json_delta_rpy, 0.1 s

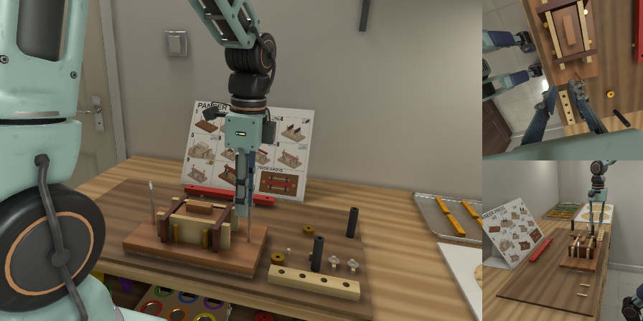R 384 -124 170, 0 1 -100, 100 1 0, 32. Base. Camera -159 -254 466, 91 23 -35, 26 -97 3

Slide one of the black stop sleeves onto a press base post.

{"arm": {"position": {"x": 2.8, "y": -24.2, "z": -0.2}}}
